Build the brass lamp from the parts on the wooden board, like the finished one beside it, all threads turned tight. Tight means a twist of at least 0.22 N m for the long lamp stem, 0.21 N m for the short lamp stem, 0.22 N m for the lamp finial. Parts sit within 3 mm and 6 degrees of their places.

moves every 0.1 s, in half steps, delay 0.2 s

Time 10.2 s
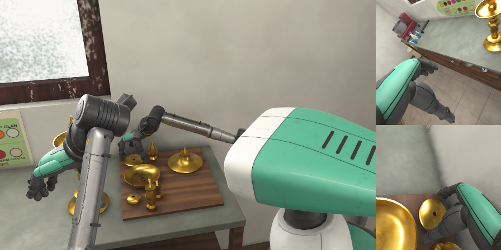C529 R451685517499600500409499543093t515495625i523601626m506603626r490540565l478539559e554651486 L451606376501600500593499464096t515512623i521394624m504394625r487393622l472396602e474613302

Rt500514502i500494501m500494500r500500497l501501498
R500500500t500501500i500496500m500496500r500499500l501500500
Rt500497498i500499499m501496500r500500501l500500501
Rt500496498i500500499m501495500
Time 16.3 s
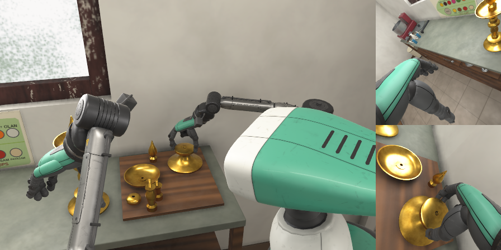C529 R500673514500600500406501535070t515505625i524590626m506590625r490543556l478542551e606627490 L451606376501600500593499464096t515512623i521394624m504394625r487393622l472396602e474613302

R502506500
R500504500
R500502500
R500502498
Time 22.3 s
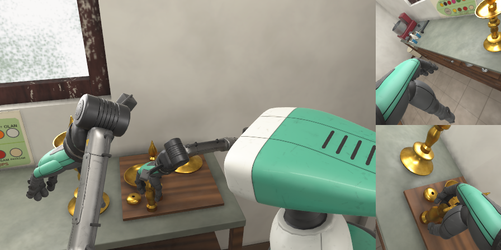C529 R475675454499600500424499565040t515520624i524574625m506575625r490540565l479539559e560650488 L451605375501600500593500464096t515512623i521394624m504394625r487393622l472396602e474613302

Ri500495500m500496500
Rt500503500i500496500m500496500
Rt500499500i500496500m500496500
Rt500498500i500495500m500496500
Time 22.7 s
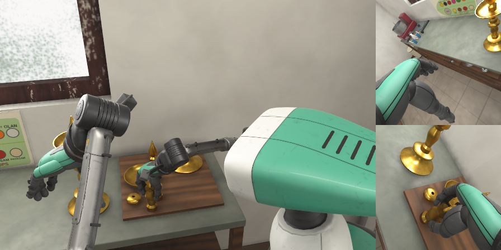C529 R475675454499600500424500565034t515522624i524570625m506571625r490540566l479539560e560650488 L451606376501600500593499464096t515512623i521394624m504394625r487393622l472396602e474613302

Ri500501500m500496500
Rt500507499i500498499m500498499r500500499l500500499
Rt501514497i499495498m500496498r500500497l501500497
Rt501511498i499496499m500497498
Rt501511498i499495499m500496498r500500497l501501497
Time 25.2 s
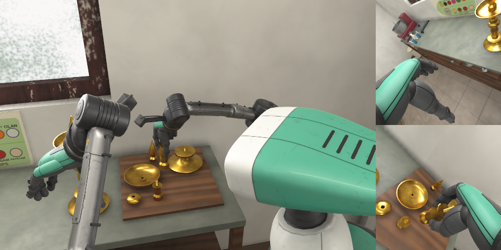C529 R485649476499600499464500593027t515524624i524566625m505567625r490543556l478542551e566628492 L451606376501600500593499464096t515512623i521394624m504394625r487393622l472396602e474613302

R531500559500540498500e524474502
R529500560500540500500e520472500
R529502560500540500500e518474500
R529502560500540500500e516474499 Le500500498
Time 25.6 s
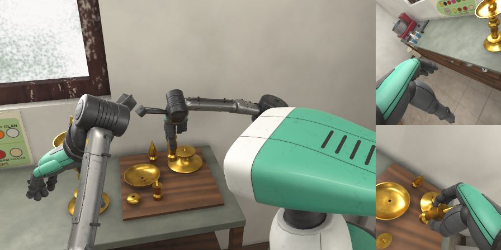C529 R491650489500600500493500600027t515524624i524566625m505567625r490543556l478542551e571624493 L451605376501600500593499464096t515512623i521394624m504394625r487393622l472396602e474613302

R529500558500536500500e514474497 Le500500498
R527500552502534500500e512480497
R519500538502526500500e506486497
R512498527502518498500e502490498
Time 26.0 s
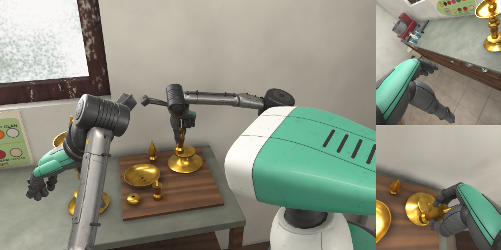C529 R497651502499600499521501598027t515525624i524566625m505567625r490543556l478542551e575619492 L451606376501600500593499464096t515512623i521394624m504394625r487393622l472396602e475613302

R507496513500510498500e500492498
hold
hold
hold
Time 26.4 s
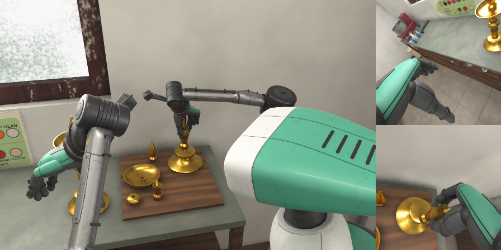C529 R500652509500600500535500594027t515525624i524566625m505567625r490543556l478542551e576617492 L451606376501600500593499464096t515512623i521394624m504394625r487393622l472396602e474613302

R501500516
R503506532
R503514534
R504514524
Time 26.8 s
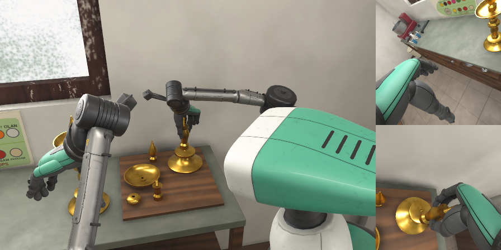C529 R500652511500600500535500594027t515525624i524566625m505567625r490543556l478542551e576617492 L451605376501600500593499464096t515512623i521394624m504394625r487393622l472396602e474613302

R503508512
hold
R500496498
hold
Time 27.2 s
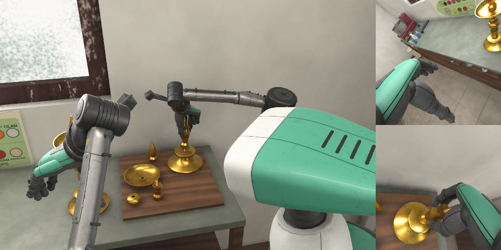C529 R500656515500600500535500594027t515525624i524566625m505567625r490543556l478542551e577618492 L451606376501600500593499464096t515512623i521394624m504394625r487393622l472396602e474613302

Ri498490497m500490496
R502500500
R502504500
R502506498
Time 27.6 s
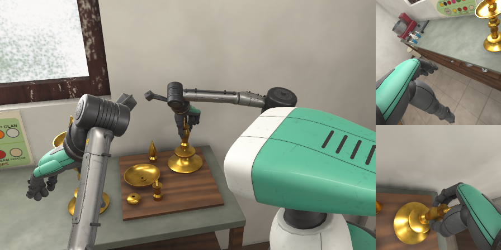C529 R500656515500600500535500594027t515525624i524566625m505567625r490543556l478542551e577618492 L451606376501600500593499464096t515512623i521394624m504394625r487393622l472396602e474613302

R500506498
R500506498
R500506500
R502504500
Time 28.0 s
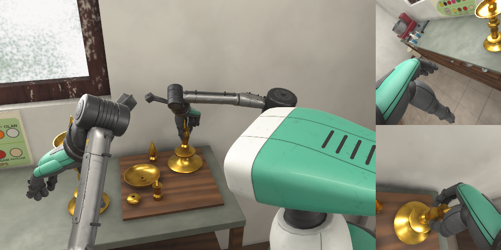C529 R500658515500600500535500594027t515525624i524566625m505567625r490543556l478542551e577619492 L451606376501600500593499464096t515512623i521394624m504394625r487393622l472396602e474613302

hold
R502500500
hold
hold
hold
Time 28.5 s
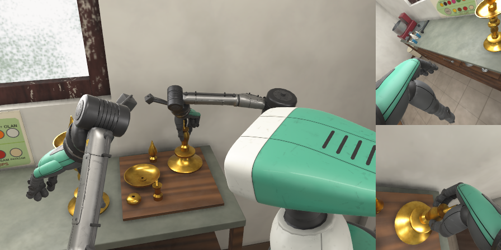C529 R500658515500600500535500594027t515524624i524566625m505567625r490543556l478542551e577619492 L451606376501600500593499464096t515512623i521394624m504394625r487393622l472396602e474613302

R502502498t501511498i499495499m500495499
R502502498500494500500t499500500i500499500m500499500
R502502498500460500500t500499500i500501500m500501500
R502502498500422500500t500499500i500501500m500501500
R502502498498402500500t500498500i500502500m500502500
R500500500498398502500t499498500i500502500m500503500
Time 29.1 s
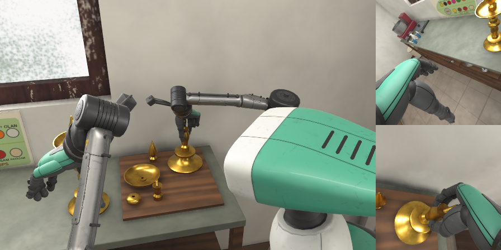C529 R500659515500600500518500598031t516523624i524568625m505568625r490543556l478542551e579620493 L451606376501600500593499464096t515512623i521394624m504394625r487393622l472396602e474613302

R500498500500396502500t499497500i500502500m500503500
R500498498500396502500t500498500i500503500r500500501l500500501
R500498498500398502500t500499500r500498504l500498504
R500500500498398502500t500501500m501501500r500499503l500499503
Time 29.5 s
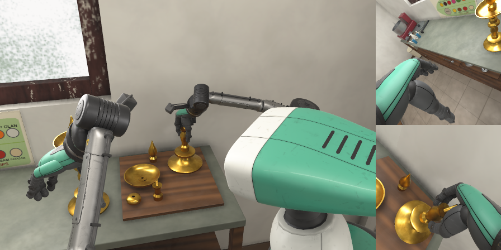C529 R500659515501600500448500585036t515520625i524571625m505572625r490543556l478542551e596628492 L451606376501600500593499464096t515512623i521394624m504394625r487393622l472396602e474613302

R500498502498396502500r500498506l501498505
R500498500498396502500l500500503
R500498500498398502500r500500504l500500503
R500498500498398502500t500503500i500497500m500497500r500500503l501500503
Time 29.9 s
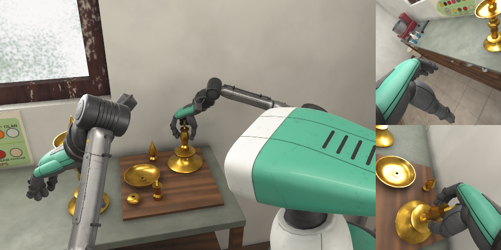C529 R500659514501600500402501520037t515520625i524573625m506573625r490540563l478539557e603632491 L451605376501600500593500464096t515512623i521394624m504394625r487393622l472396602e474613302

R500498500500398502500t500506500i500495500m500495500e445472513
R500496500500410502500i500495500m500495500
R500498500500482500500t500504499i499499499m500499499
R500502500500562500500t499510497i499497499m500497498r500500498l500500498
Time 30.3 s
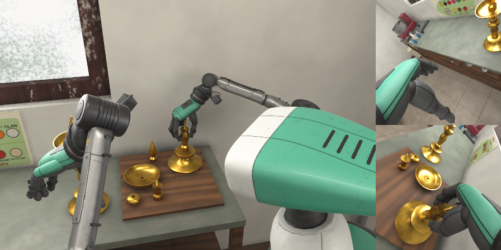C529 R500659515500600500412500453031t516523625i524569626m506569626r490540566l479539559e594627493 L451605376500600500593500464096t515512623i521394624m504394625r487393622l472396602e475612302

R500500500500608500500t500516496i499495499m500495498r500500497
R500498498502616500500i499494499m500494498r500500497l500500497e551526489
R498498500502616500500t503515497i499493498m500493498r500500497
R498498500502616502500i499492498m500492498r500500497l501501498
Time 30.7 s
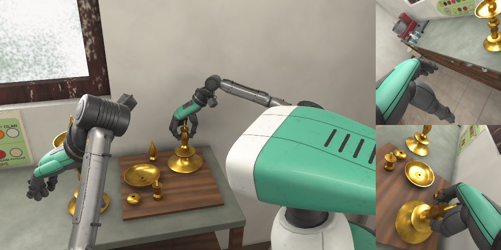C529 R501659515501600500400501509028t514525624i524569625m506569625r490540563l479540557e602631491 L452605376500600500593500464096t515512623i521394624m504394625r487393622l472396602e475613302

R498496500502618502500r500500497l501501498
R498496500502618500500r500500497l500501498e451476510
R498496500502618500500
R498496500502618500500t503512497i499495499m500495498l500500499
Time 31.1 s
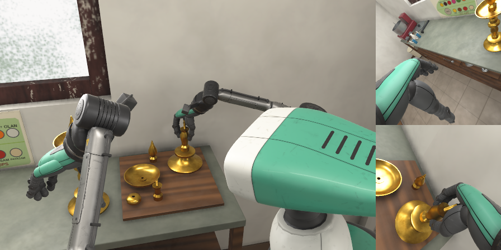C529 R500659515500600499439500579028t514525624i524568625m506568625r490540559l479541554e599630492 L451605376500600500593499464096t515512623i521394624m504394625r487393622l472396602e474613302

R500496500502616500500t501504499i500498499m500498499r500500501
R500496500502602498500t500499500i500501500m500501500l501500501e413444498 Le498500500
R500496500502526498500t500499500m500501500
R502494502500444498500t500498500i500502500m500501500
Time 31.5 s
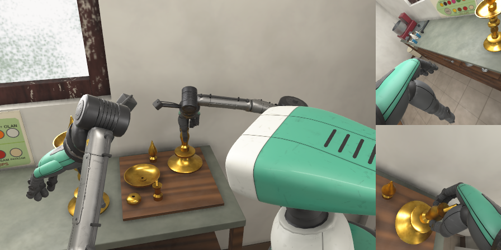C529 R500659515499600500505500600030t514524624i524568625m506569625r490540559l479541553e587626493 L451606376501600500593499464096t515512623i521394624m504394625r487393622l472396602e475613302

R504502500498396498500t500498500i500503500m500502500
R502500500500384500500t500498500
R502500500500382500500
R502500500500382500500i500501500m500501500r500500502l500499502e557538489
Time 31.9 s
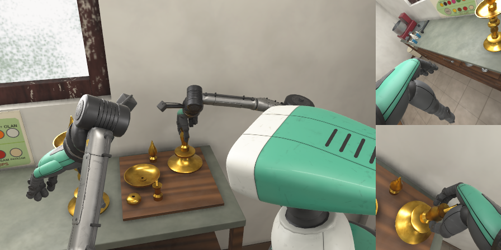C529 R500659515500600500458500591036t514521624i524571625m506572626r491540560l479541554e595627492 L452605376501600500593500464096t515512623i521394624m504394625r487393622l472396602e475613302

R502500500498384500500t501499500l500498503
R500500500498384502500t501500500i500501500r500500502
R500496500498382502500t501500500r500500502l500500502
R502496500498382502500t501503500i500498500m500497500r499500504l500500503
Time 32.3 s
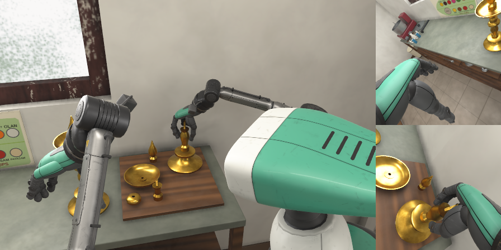C529 R500659514501600500409501541037t514520624i524572625m506573626r491540562l479539557e603632491 L451606375501600500593499464096t515512623i521394624m504394625r487393622l472396602e474613303

R500496500498382502500t500505500i500496500m500494500l500500502e445470513
R498498500498398502500t500505500r500500502
R498498498500474502500t500501500i500501500m500499499
R500502498500560500500t500506499i499499500m500498499r500500499l500500499
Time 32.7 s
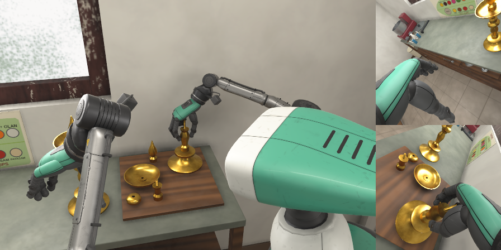C529 R500659515500600500411500454031t515523625i524569625m506569626r490540566l479539559e594627493 L451605376500600500593500464096t515512623i521394624m504394625r487393622l472396602e475613302

R502500500500606500500t501513497i499496499m500495498r500500497l501500497
R502498500500616500500t502516496i499494499m500493498e551526489
R498496498502618500500i499494499r500500497l501501497
R498496498502618502500i499492498m499491497r500500497
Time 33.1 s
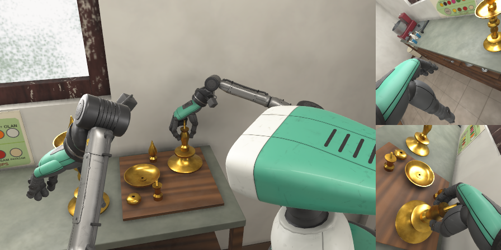C529 R501659515501600499400501509029t514525624i523569625m507569625r490540563l479539557e602631491 L452605376500600500593500464096t515512623i521394624m504394625r487393622l472396602e474613302

R498496498502618502500t503514497r500500497l500500498
R498496500502618500500t504515497i500494499r500500497l500500498e453476510
R498494500504618500500l500500498
R498494500504618500500t502512497i500495499m500494498
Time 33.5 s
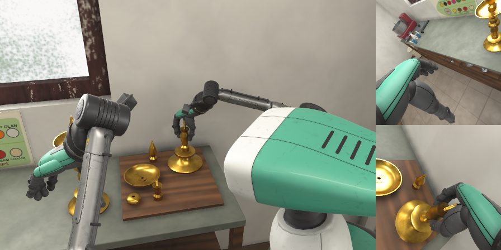C529 R501659515500600499431501573028t513525624i523568625m506568625r490540560l479540555e602631491 L451605376500600500593500464096t515512623i521394624m504394625r487393622l472396602e474613303

R498496500504618500500t500504499i499498499m500498499r500500501l500500501
R498494500502602500500t499500500i499500500m500501500e413444498 Le498500500
R498494500502526500500t500499500i500502500m500502500
R502492502502444500500t501498500i500502500m500501500
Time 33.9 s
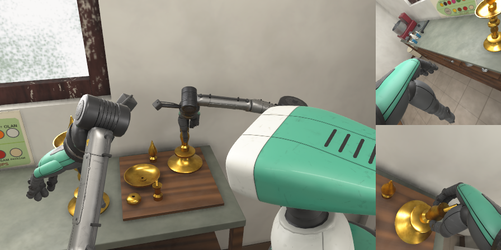C529 R500660515499600499512501599030t513524624i523569625m506569625r490540560l478540554e583624493 L451606376501600500593499464096t515512623i521394624m504394625r487393622l472396602e475613302

R504500500500396498500t501498500i500503500m500501500
R502498500500384500500i500501500
R500500500500384500500t500499500
R500500500500384502500i500501500m500502500r500500502l500500502e559540489
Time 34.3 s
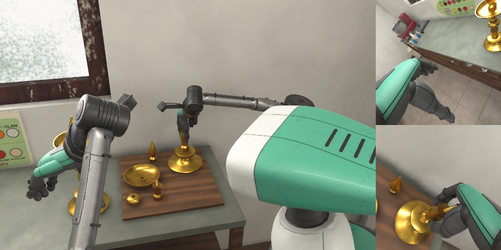C529 R500659515501600499458501591035t514521624i523571625m506571625r490540560l478540554e595627492 L452605376500600500593500464096t515512623i521394624m504394625r487393622l472396602e475613302

R500498500498382502500t501500500l500500503
R502498500498382502500r500500502
R500494500498384502500i500501500m500501500r500500502
R502498500498384502500t501503500i500498500m500497500r500500504l501499503
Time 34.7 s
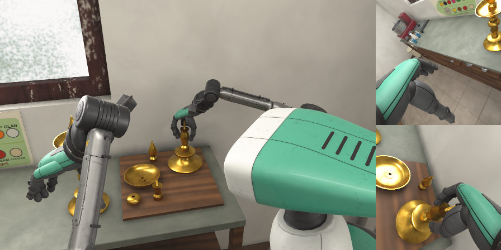C529 R500659514501600500405501531036t514521624i523572625m506573625r490540562l478540557e603632491 L451605376501600500593499464096t515512623i521394624m504394625r487393622l472396602e474613303

R500496500498382502500t501505500i500496500m500495500e445470513
R500498500498390504500m500495500e433460510 Le500498498
R498496500500428504500t500499500i500499500m500499500
Rt499506499i500499500m500498499r500501499l500500499
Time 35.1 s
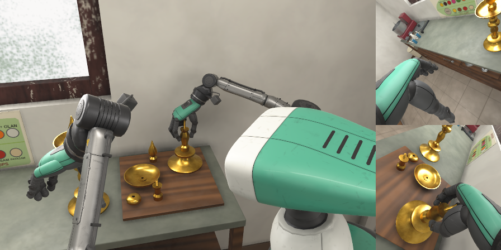C529 R500659514500600500412500453031t517523625i523569625m506569626r491540566l479539560e593627493 L451605376500600500593500464096t515512623i521394624m504394625r487393622l472396602e474613303

Rt499513497i500497499m500495498r500500497l500500497
R500500500t500515497i500496499m500495498l501500497
R500500498500508500500t500512497r500500497l501500497
R500500498500546498500t500513497i499495499m500495498r500500497l501501497
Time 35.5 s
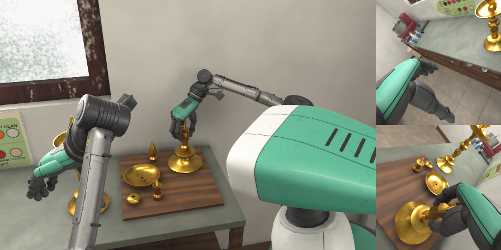C529 R501659515499600500418500442029t517524624i524569625m506568625r491540564l479539558e591625493 L451606376500600500593500464096t515512623i521394624m504394625r487393622l472396602e474613303

R502498498500588498500t500515496m500494498
R502498500500612500500r499500497l500500498e565538488
R500498500502616502500t502515497i499494499m500492498l500500498 Le500500498
R500498500502616500500r500501497l500500498
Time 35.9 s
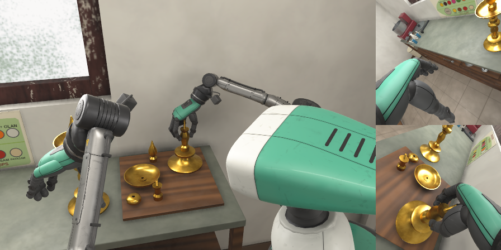C529 R501659514501600500401501489029t515525624i523568625m506569625r490540560l479539554e600630491 L451605375500600500593500464096t515512623i521394624m504394625r487393622l472396602e474613303

R500496500500616500500
R500498500500618500500l500501498
R498498500502618500500
R498498500502616500500r499501499e433460512 Le498500500
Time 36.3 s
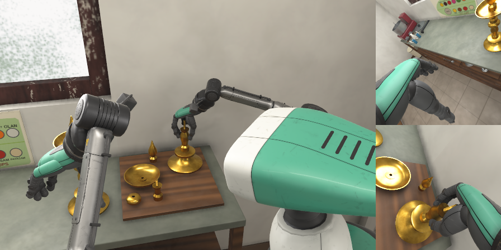C529 R500659514500600500418500557029t516525624i523569625m507569625r491540558l479540552e603632491 L451605375501600500593499464096t515512623i521394624m504394625r487393622l472396602e474613302

R500496500502616500500t501511498i500495499m499494498l500501500
R500496502502618498500t501504499i500499499m500498499r501500500l500500501e406446504 Le498500500
R500498502500604498500t500499500i500501500m500501500r501499501l500499500
R500496500500526498500t500499500i500502500m500501500
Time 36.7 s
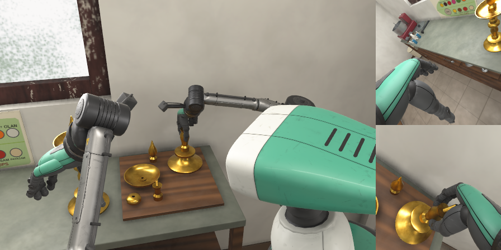C529 R500659515499600500496500600029t516524625i524569625m506569625r490541557l478541552e587623493 L452605376500600500593500464096t515512623i521394624m504394625r487393622l472396602e474613303

R502498500500442498500t500499500i500503500m500502500
R506500499500394500500t500498500i500503500m500502500
R504500500498384500500t500497500m500503500
R502502498498382500500l500500501
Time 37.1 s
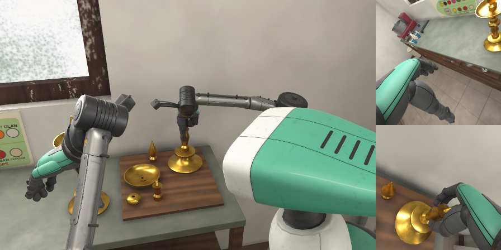C529 R500658515500600500488500599034t516522625i524571625m506571625r491540558l478540551e586623493 L451606376501600500593499464096t515512623i521394624m504394625r487393622l472396602e474613303

R500502498500382500500m500501500r499500503l500500503
R500500500500382502500r499499504
R502498500498382502500t499500500l501499505
R502498500498382502500r500501504
